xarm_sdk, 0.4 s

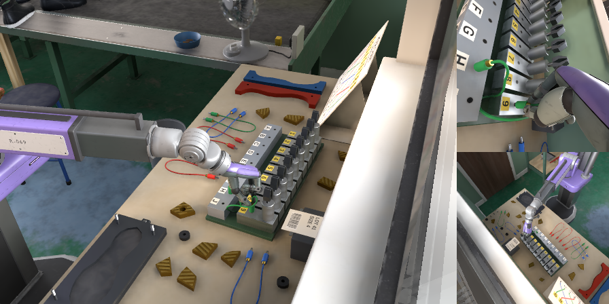R 792 201 89, 35 -24 -91, 57 82 0, 0, tips 16 42 122, 16 60 122, 6 36 83, -8 29 69, -17 30 59. Base. Camera 1142 -647 962, -34 71 -61, 92 40 -4
arm.set_servo_cartesian([792.2, 201.0, 89.0, -179.8, 25.0, 145.2])
arm.set_gripper_position(0)
arm.move_thumb(15.6, 41.5, 122.1)
arm.move_index(16.2, 60.3, 121.9)
arm.move_middle(6.3, 35.9, 83.0)
arm.move_ring(-8.1, 28.6, 68.9)
arm.move_little(-16.5, 29.8, 59.2)
base.move(0.0, 0.0, 0.0)

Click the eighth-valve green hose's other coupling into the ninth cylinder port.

arm.set_servo_cartesian([790.6, 200.4, 80.9, -179.8, 25.0, 145.2])
arm.move_thumb(16.6, 53.7, 118.1)
arm.move_index(17.2, 52.4, 119.9)
arm.move_middle(6.2, 34.7, 78.3)
arm.move_ring(-8.1, 28.6, 64.9)
arm.move_little(-16.2, 30.8, 58.9)
base.move(0.1, -0.1, 0.0)
